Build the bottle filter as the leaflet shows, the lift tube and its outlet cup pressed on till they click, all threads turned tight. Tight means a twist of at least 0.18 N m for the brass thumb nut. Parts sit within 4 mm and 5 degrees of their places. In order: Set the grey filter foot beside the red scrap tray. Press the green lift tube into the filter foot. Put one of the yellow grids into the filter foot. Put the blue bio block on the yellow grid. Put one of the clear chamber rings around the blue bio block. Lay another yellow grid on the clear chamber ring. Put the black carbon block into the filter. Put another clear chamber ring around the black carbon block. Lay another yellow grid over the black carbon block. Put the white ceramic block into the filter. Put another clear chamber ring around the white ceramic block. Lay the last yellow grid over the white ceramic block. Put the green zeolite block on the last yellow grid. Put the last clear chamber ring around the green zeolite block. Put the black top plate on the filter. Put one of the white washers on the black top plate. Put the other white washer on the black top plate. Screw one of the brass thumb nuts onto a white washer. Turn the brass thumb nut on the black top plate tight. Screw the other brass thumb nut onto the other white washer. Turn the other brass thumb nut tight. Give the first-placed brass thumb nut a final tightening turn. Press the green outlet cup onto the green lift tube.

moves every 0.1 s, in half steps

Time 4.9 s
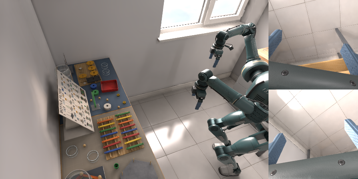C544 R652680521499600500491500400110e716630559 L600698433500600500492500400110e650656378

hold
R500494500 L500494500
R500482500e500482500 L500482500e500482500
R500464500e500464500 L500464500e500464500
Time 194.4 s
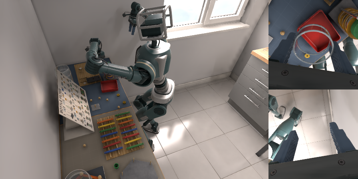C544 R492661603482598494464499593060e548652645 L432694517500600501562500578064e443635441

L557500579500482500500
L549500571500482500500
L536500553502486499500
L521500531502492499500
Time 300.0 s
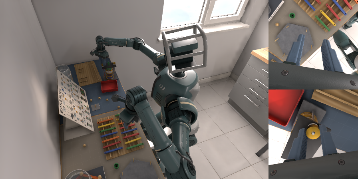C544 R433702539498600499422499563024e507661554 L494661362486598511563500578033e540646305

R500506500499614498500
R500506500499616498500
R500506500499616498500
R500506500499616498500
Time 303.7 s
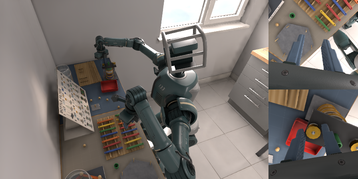C544 R434702539498600499553502585031e507662553 L494661362486598511563500578033e540647305

R500500500500386500500
R500502500498384501500
R500500500499384503500
R500500500501384502500
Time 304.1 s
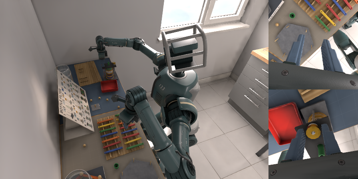C544 R434702539498600499473501596031e507662554 L494661362486598511563500578033e540646305

R500500500501386502500
R499500498500384500500
R500500500500384500500
R500500500500384500500
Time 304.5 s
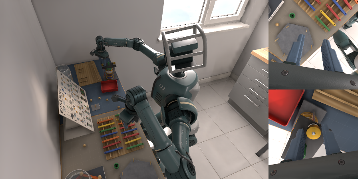C544 R434702539498600499411499545031e507662554 L494661362486598511563500578033e540646305

R500500500501384502500e503494501
R500500500501384502500
R500498500500384500500
R498500501500384500500
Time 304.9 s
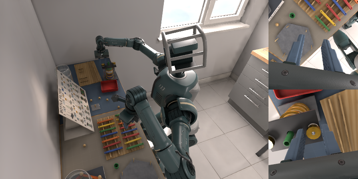C544 R434702539498600499406498465031e507662554 L494661362486598511563500578033e540647305

R498500501500384500500
R500500500501384502500
R502500499500384500500
R500502500500386500500
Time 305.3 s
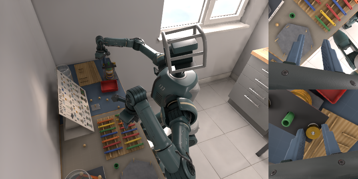C544 R434702539498600499463498407031e507662554 L494661362486598511563500578033e540647305

R500502500500392500500
R500500500500432500500
R500498500500474500500e500492500
hold
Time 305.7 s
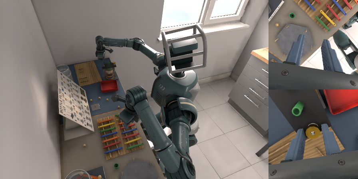C544 R433702539498600499503499400031e507662553 L494661362486598511563500578033e540647305

R500500500500500500469
R501502502500500500500
hold
hold
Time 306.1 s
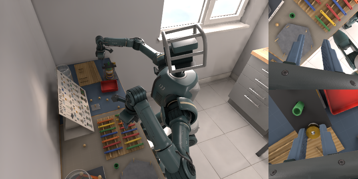C544 R433702539498600499503499400025e507661553 L494661362486598511563500578033e540646305

R500500500500508500500
R500502500500546500500
R500502500500588500500
R500504500500610500500
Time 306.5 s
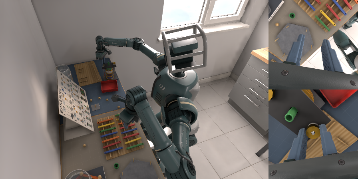C544 R433702539498600499463498407025e507662554 L494661362486598511563500578033e540646305

R500504500500614500500
R500504500499616498500
R500506500499614498500
R500506500499616498500
